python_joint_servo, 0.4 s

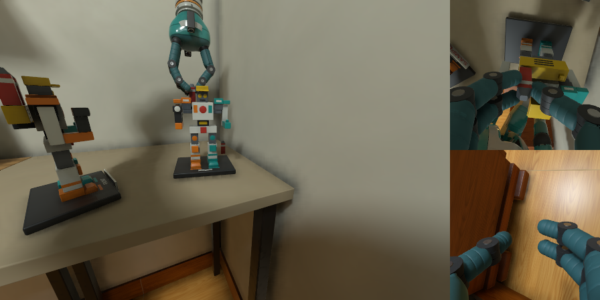R joints 41 -11 146 43 86 23 89, -127 -243 275, -62 -1 -78, 52 74 -42, 25, tips 0 -22 145, 12 21 147, -12 21 147. L joints 122 67 -74 85 -66 103 -9, 524 204 975, -19 -8 -98, 52 -85 -4, 7, tips 0 13 145, 12 -11 147, -12 -12 146. Torso joints 371. Base. Head 16 17. Camera 183 26 938, 92 27 -29, 28 -96 0
right.servo_j([0.718, -0.199, 2.553, 0.756, 1.497, 0.410, 1.547])
right.gripper.move(0.025)
right.move_thumb(0.000, -0.022, 0.145)
right.move_index(0.012, 0.021, 0.147)
right.move_middle(-0.012, 0.021, 0.147)
left.servo_j([2.123, 1.177, -1.297, 1.491, -1.145, 1.797, -0.164])
left.gripper.move(0.007)
left.move_thumb(0.000, 0.013, 0.145)
left.move_index(0.012, -0.011, 0.147)
left.move_middle(-0.012, -0.012, 0.146)
torso.move(0.371)
base.move(0.000, 0.000, 0.000)
head.move(0.283, 0.299)

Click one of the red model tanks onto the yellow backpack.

right.servo_j([0.716, -0.198, 2.552, 0.754, 1.496, 0.410, 1.548])
right.gripper.move(0.026)
right.move_thumb(0.000, -0.021, 0.146)
left.servo_j([2.117, 1.178, -1.297, 1.494, -1.147, 1.793, -0.164])
left.gripper.move(0.012)
left.move_thumb(0.000, 0.016, 0.145)
left.move_index(0.012, -0.015, 0.147)
left.move_middle(-0.012, -0.015, 0.147)
head.move(0.282, 0.300)
